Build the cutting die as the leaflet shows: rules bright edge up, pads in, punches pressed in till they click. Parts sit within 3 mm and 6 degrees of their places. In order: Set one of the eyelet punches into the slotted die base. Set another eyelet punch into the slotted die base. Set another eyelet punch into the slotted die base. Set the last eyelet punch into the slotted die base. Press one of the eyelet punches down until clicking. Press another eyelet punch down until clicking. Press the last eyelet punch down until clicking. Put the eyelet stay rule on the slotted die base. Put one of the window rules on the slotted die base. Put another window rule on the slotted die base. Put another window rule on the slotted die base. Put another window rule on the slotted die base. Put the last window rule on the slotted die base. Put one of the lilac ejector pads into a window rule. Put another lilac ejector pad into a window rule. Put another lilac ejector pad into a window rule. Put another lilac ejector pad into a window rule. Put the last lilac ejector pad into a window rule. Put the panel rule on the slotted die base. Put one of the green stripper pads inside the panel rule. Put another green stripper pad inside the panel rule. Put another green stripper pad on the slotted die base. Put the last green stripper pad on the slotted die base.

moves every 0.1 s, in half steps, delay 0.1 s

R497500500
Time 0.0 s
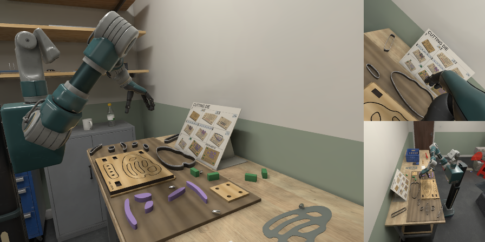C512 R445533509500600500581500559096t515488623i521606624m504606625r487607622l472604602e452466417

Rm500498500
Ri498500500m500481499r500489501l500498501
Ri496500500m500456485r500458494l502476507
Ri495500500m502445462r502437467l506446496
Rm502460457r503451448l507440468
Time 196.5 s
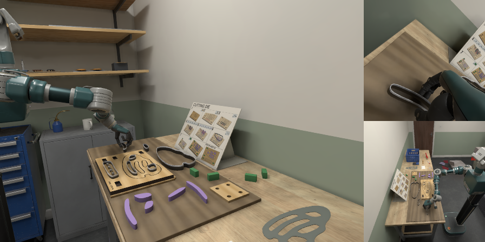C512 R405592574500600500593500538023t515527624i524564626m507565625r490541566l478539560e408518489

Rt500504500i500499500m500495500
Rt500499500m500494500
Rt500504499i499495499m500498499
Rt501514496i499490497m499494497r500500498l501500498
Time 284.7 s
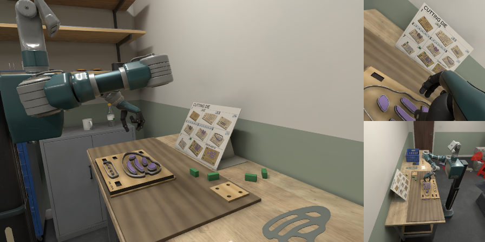C512 R438555499499600499590501543033t515523624i523571625m506571625r490540566l479539560e477494434

R497532500e500534497
R496536501e500538497
R497542503e500544497
R499544501e500546497
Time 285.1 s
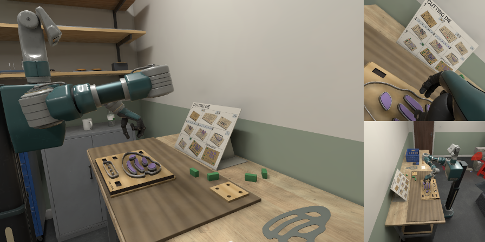C512 R438563499499600499590501543033t515523624i523571625m506571625r490540566l479539560e477502434

R497546500e501548499
R497542500e501544499
R496536501e501538499
R497534503e500536497
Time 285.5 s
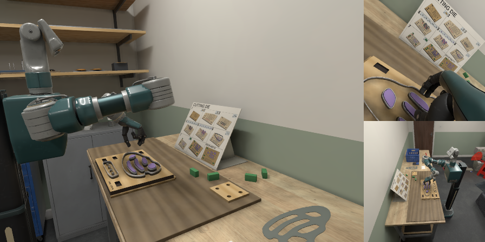C512 R438572499499600499590501543033t515523624i523571625m506571625r490540566l479539560e477511434

R497534500e500538497
R497528500e499534496
R497516500
hold
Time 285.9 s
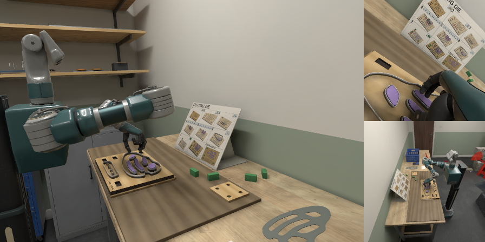C512 R438578499499600499590501543033t515523624i523571625m506571625r490540566l479539560e476518433

hold
hold
hold
R503500500
R527500491500496500500
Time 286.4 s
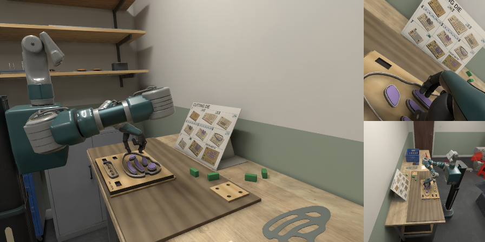C512 R438578499499600499590501543033t515523624i523571625m506571625r490540566l479539560e477518433

R559500478500492500500
R590502465500486500500
R609502458500484500500
R619500454501482499500e502514356
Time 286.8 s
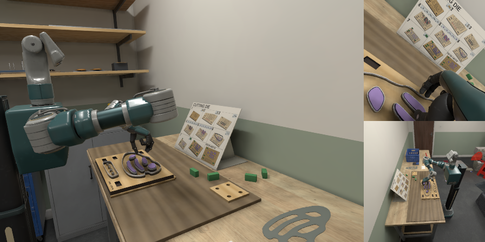C512 R453578494499600499587501549033t515523624i523571625m506571625r490540566l479539560e480520411

R622500454501480499500e490514361
R622500454500480500500e481514381
R623502456500482500500
R623500456501482499500
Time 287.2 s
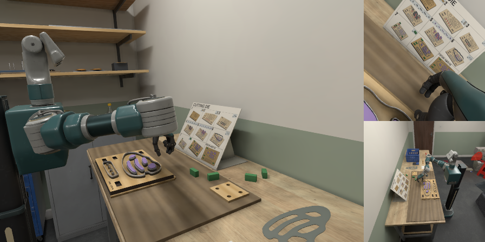C512 R479578484499600499579502561033t515523624i523571625m506571625r490540566l479539560e477523386

R623500453501482499500
R623500453501480499500
R622500454500480500500e488510470
R622500454499480499500e493504484
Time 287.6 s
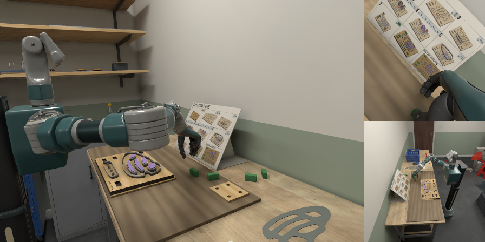C512 R506578475499600500570501571033t515523624i523571625m506571625r490540566l479539560e474526375

R623500456500482497500
R622500454501482499500
R620500456501480499500
R616498457500480497500
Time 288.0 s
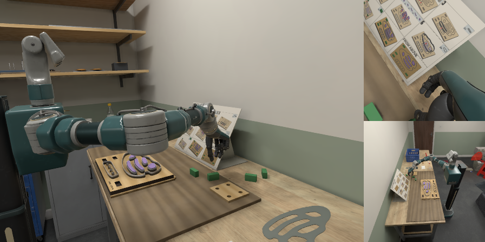C512 R533579465499600500560501580033t515523624i523571625m506571625r490540566l479539560e475529377

R612500458500482497500
R595522463500486497500
R575548471499488499500
R543562482499492499500
